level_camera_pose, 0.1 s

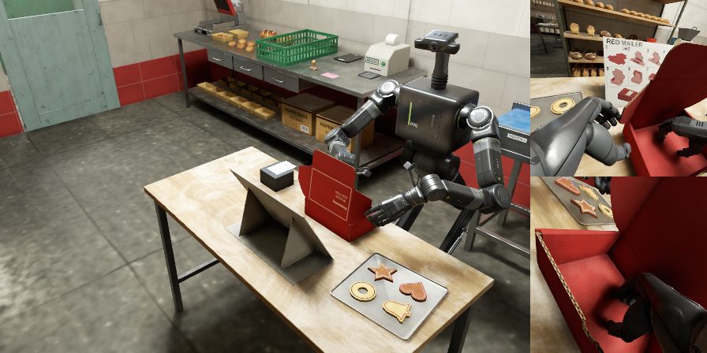R 260 1041 1464, 0 100 0, -44 0 -90, 42, tips 15 18 124, 21 75 125, 4 75 125, -13 75 121, -27 77 110. L 361 916 1299, -43 71 55, 79 0 61, 42, tips 15 -19 124, 21 -77 125, 4 -75 125, -12 -75 122, -27 -77 109. Base. Camera 1879, -2 50 86, 100 4 0
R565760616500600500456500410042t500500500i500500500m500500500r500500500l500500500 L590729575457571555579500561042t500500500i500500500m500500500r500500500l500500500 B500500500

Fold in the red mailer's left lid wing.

R565763616500600500456500410027t502507500 L589728584449571548569500573040i500504500
